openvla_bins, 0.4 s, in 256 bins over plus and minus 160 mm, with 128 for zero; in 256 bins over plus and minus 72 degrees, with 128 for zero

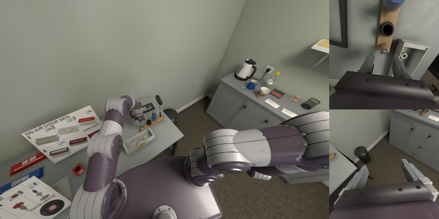R 391 182 629, 19 -19 96, 98 6 -18, 94. L -199 107 933, -1 61 79, 57 65 -50, 48. Base. Camera 920, 0 -61 -79

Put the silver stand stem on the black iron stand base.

128 128 128 128 128 128 255 131 144 154 129 128 128 131 128 128 128
